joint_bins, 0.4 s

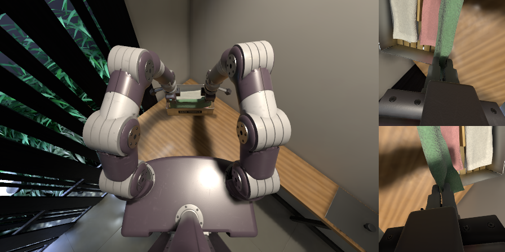R joints -11 35 18 94 0 21 -78, 514 -101 998, 20 4 -98, 98 -1 20, 8. L joints -12 29 29 86 0 23 -78, 510 91 997, 19 -4 -98, -98 0 -19, 11. Torso joints 806. Base. Head 0 63. Camera 6 0 1662, 45 0 -89, 0 -100 0

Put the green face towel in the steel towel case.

132 164 113 81 129 150 123 0 132 166 110 83 127 149 124 18 128 128 128 128 128 128
